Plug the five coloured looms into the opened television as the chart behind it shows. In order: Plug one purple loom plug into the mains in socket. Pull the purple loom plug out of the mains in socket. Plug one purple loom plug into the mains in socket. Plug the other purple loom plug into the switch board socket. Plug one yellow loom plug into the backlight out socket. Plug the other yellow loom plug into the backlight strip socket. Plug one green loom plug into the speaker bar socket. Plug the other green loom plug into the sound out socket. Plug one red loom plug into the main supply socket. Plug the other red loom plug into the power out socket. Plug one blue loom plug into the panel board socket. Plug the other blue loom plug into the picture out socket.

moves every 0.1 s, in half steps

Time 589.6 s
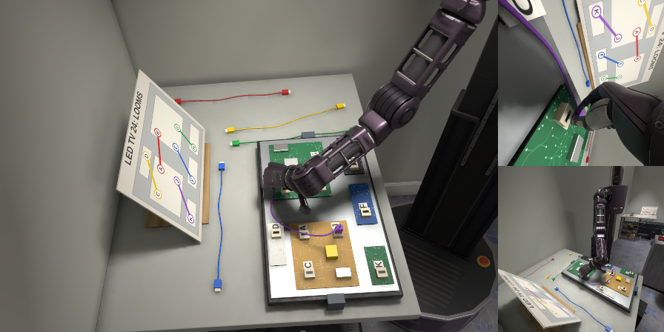C551 R505745436518577562402506520004t513533605i512562605m505536562r491534555l482533550e573681437

Rt500504498i501496499
Rt501509496i502488498m500500498r500500498l500501499
Rt502515493i503482496m500500497l500500498
Rt502516493i502482496r500500498l501500498
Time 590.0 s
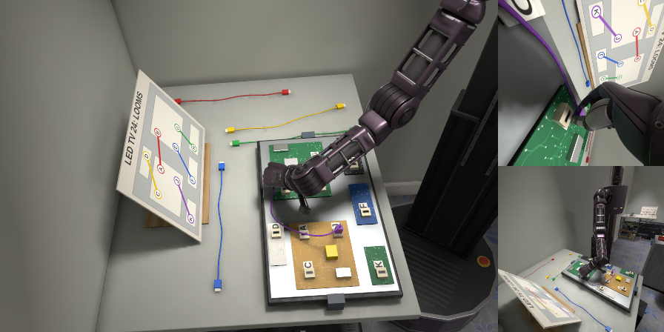C551 R505745436518577562402506520001t513535604i513560605m505536560r491534553l482533548e573681437

Rm500500497r500500498l501500498
Rm500500497r500500498l501500498
Rr500500498
Rm500500497r500500498l500500498
hold
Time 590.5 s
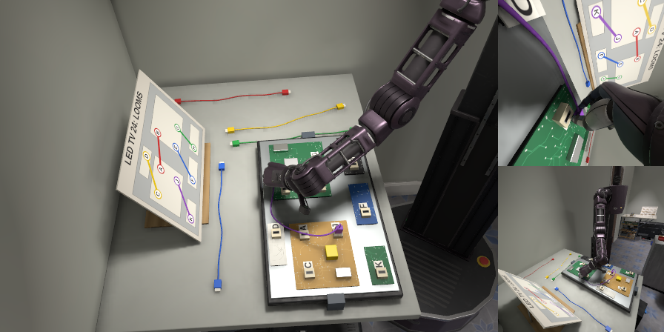C551 R505745436518577562402506520001t513535604i513560605m505536557r492534551l483533546e573681437

R502490501m500500498r500500498l500500498
R502478501m500500498r500501498
R504460499
R505446497499500502500e527516502
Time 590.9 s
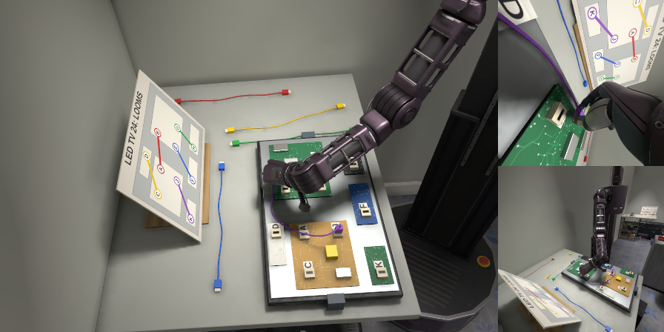C551 R505741436518577562402506520001t513535604i513560605m505536554r492535549l482533544e575683438

R507440490498496506500m500501499r500501498l500501499e539516489
R510442482498494512500e548516479
R517452470497490522500e557516478
R523462459495488530500e562518487
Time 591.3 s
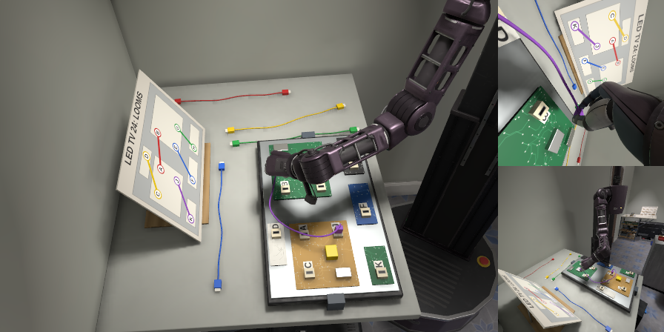C551 R506730432508579561401498516001t513535604i513560605m505537553r492535547l482534543e584686435

R528470450492486533500e558520503
R529472446488484534500e546522522
R529476446484484533500e536520532
R529478446481486534500e529516534
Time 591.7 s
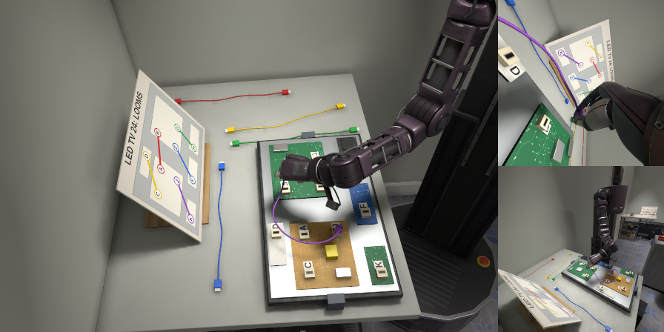C551 R511724422483583553403476507001t513535604i513560605m505537553r492535547l482534543e595690439

R529480446479488533500e525514528
R529482446478488531500e524512526
R530484449474488530500e520510525
R532484449472488529500e515508526
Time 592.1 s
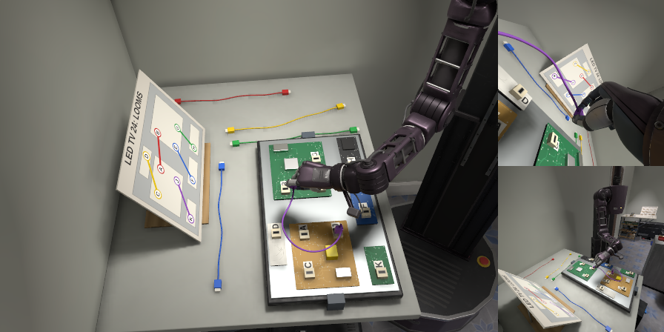C551 R516721410460584537410456504001t513535604i513560605m505537553r492535547l482534543e600693444

R533486452473488527500e516506522
R535488454472490525500
R537490455470490524500e518504516
R539490455468488522500e505504526
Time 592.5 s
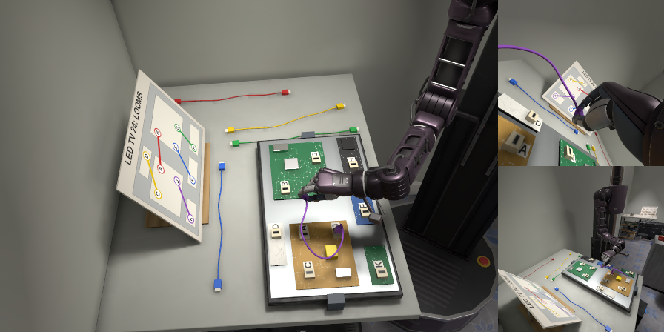C551 R522718400443580517420441508001t513535604i513560605m505537553r492535547l482534543e604694448

R540492458467486519500e504506528
R541494462466484517500
R543496463466482515500t503514494r500501500l500501500
R545496463465482510500
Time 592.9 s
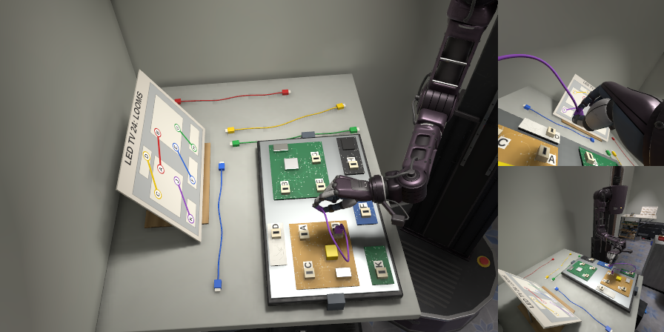C551 R530717391433574491426434515001t513535604i513560605m505537553r492536547l482534543e606695453

R546496466465480506500e500502529
R545498468466478502500e487500536
R544500472467478498500e476500539
R546502472468476495500e468498536
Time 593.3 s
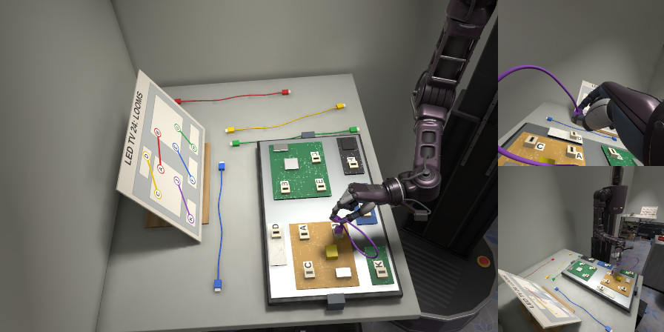C551 R540716382436566461424438520002t514534604i513560605m505537553r492536547l482535543e602695461

R546504472471474491500e468496536
R545506474472474487500e471494533
R543506475474474484500e479496529
R540508477476474482500
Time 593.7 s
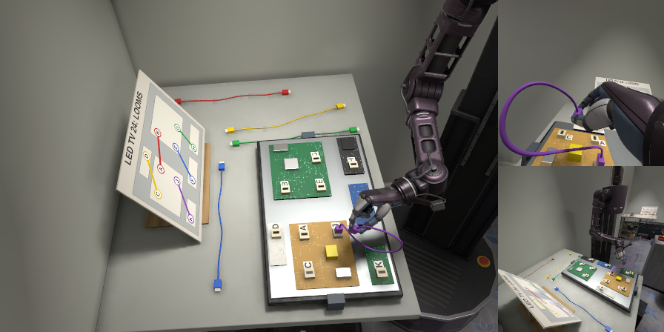C551 R549717377449562440416448518002t514534604i513560605m505537553r492536547l482535543e599694466

R539512476479474479500
R539514476482474476500t500515493
R534518477485476473500
R530520476490478470500
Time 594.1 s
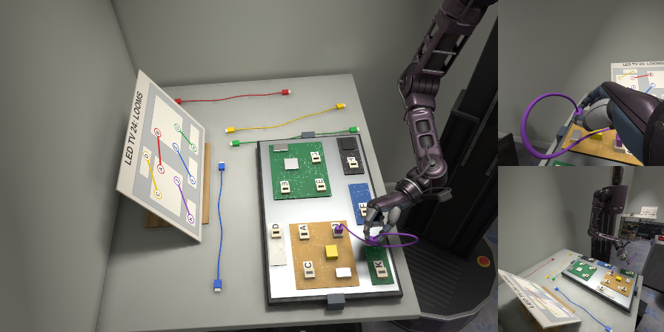C551 R557720372471559425407465508002t513534604i513560605m505537553r492536547l482535543e597694470

R526524475496482465500
R525528474500486465500
R520532477506490466500
R515536479509494471500t502515494e476496482
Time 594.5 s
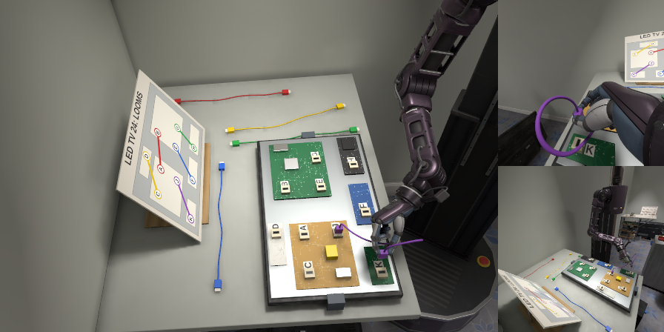C551 R562726367494563423401489498002t513534604i513560605m505537553r492536547l482535543e595694468

R508542486506498479500
R505544491504498487500
R505536497502498492500t502517493
R502524499
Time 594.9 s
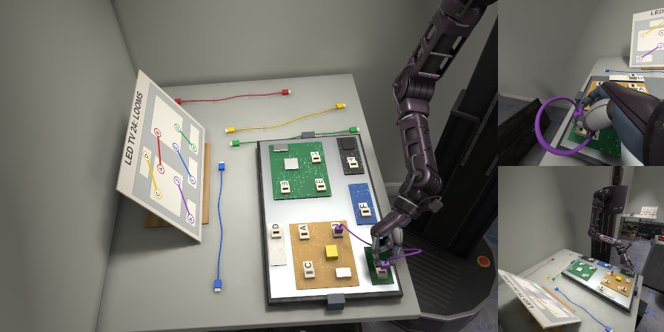C551 R564734365503566425400500496002t513534604i513559605m505537553r492536547l482535543e593693465

R502512501
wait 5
R501500498
hold
R501500498
hold
hold
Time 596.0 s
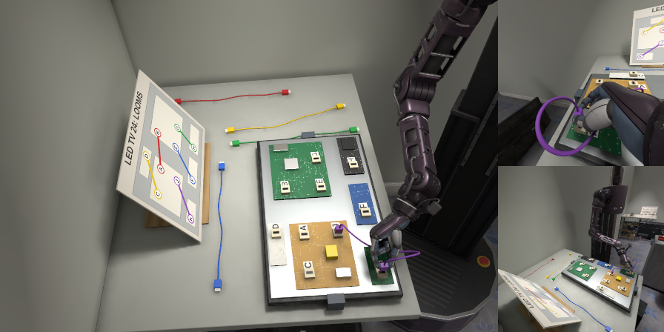C551 R564736365503566425400500496001t513535604i513560605m505537553r492536547l482535543e593693464

R502504499500504506500
R505510497500504513500
R507514498500504515500t502516494i502484496
R506514500501504511500
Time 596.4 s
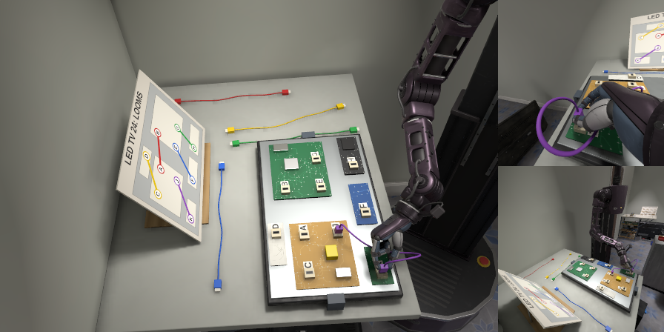C551 R564738365496566425400493498001t513535604i513560605m505537553r492536547l482535543e598694462

R502512499507502506500
R502508499516502503500
R501506498527502502500
R503504497535502500500
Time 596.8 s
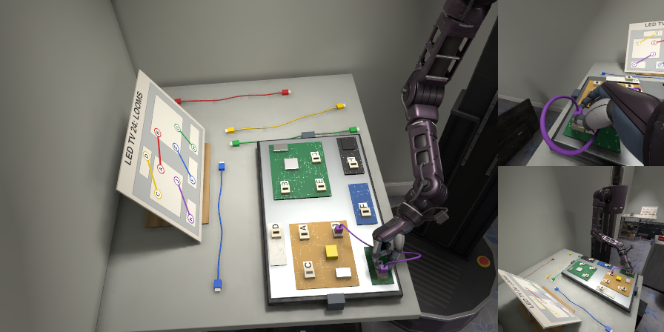C551 R564739365494572431400490499001t514535604i513560605m505537553r492536547l482535543e598694460

R501502496542500500500e483496468
R501502496544502499500
R501504496544502499500
R502500494542502500500
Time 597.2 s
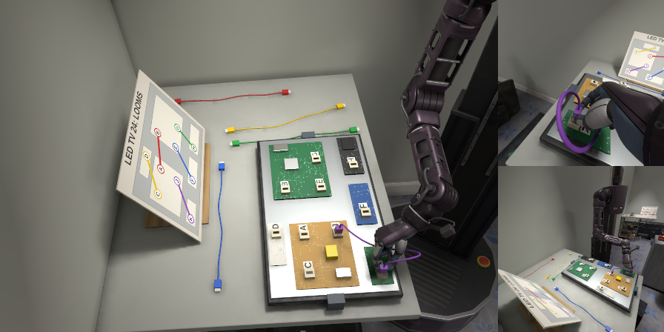C551 R564739365493589455400491498001t515535604i513560605m505537553r492536547l482535543e596694453

R502500494535500500500
R502500494525500499500
R502502499513500500500
R502502501
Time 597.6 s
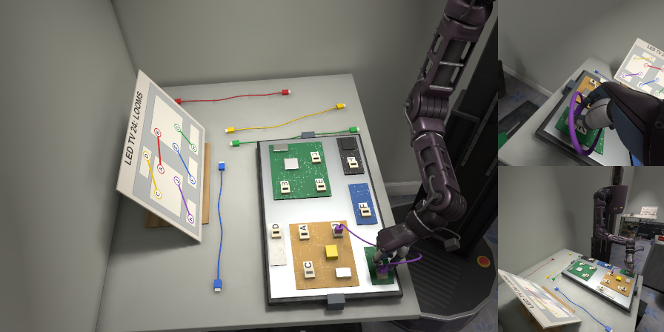C551 R564739365492596472400491496001t514535604i513560605m505537553r492536547l482535543e596692446

hold
hold
hold
hold
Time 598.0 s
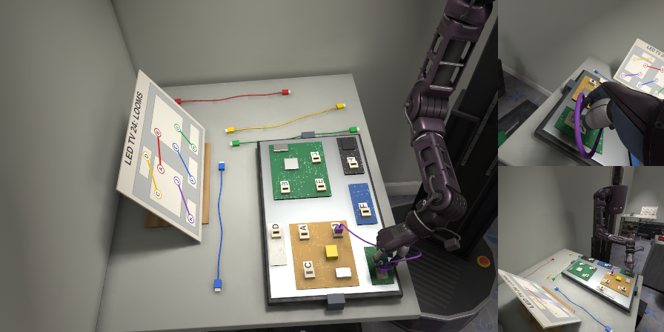C551 R564739365492596472401491496001t514535604i513560605m505537553r492536547l482535543e596692446

hold
hold
hold
hold
hold
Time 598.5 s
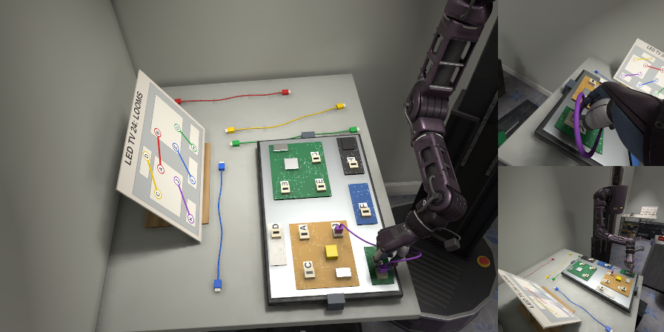C551 R564739365492596472401491496001t514535604i513560605m505537553r492536547l482535543e596692446

hold
hold
hold
hold
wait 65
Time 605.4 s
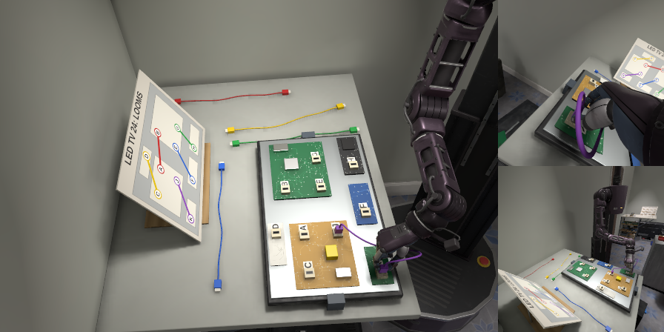C551 R564739365492596472400491496001t514535604i513560605m505537553r492536547l482535543e596692446

hold
hold
hold
hold
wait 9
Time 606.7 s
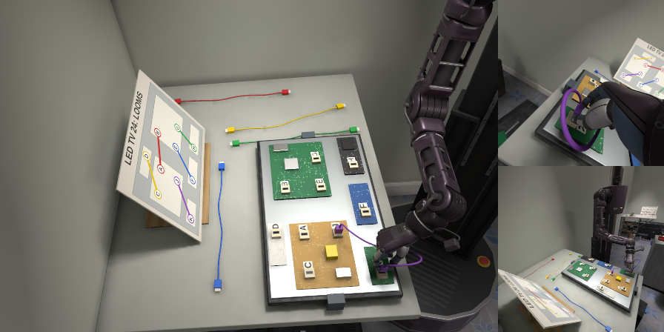C551 R564739365492596472400491496001t514535604i513560605m505537553r492536547l482535543e596692446

hold
hold
R502498499501500496500t501517492i503482495
R502498499501498490500t501518492i503481495
R501500498501498490500
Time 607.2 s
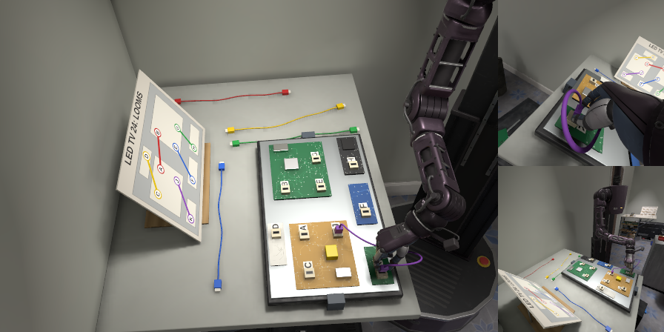C551 R564739365496596473400494496001t514535604i514560605m505537553r492536547l482535543e595692446

R498500499500498492500t501518492i502481494
R500502500
hold
hold
